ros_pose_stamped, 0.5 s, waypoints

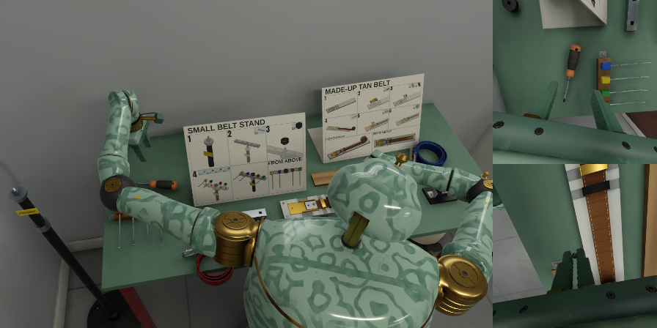R 444 -115 84, 0 -1 -100, 92 39 0, 8. L 388 621 214, 2 -14 -99, -99 -12 0, 52. Base. Camera -340 147 1188, 61 11 -79, 21 -98 3
right_pose: {position: {x: 0.4444, y: -0.1153, z: 0.0839}, orientation: {x: 0.552, y: 0.834, z: -0.003, w: 0.002}}
right_gripper: {position: 0.0081}
left_pose: {position: {x: 0.3882, y: 0.6210, z: 0.2138}, orientation: {x: 0.746, y: -0.663, z: 0.052, w: 0.045}}
left_gripper: {position: 0.0519}
base: {forward: 0.0000, left: 0.0000, turn_left: 0.000}

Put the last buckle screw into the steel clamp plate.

right_pose: {position: {x: 0.4329, y: 0.0188, z: 0.0703}, orientation: {x: 0.552, y: 0.834, z: -0.001, w: 0.001}}
right_gripper: {position: 0.0056}
left_pose: {position: {x: 0.3881, y: 0.6209, z: 0.2138}, orientation: {x: 0.746, y: -0.663, z: 0.052, w: 0.045}}
base: {forward: 0.0000, left: 0.0001, turn_left: 0.000}
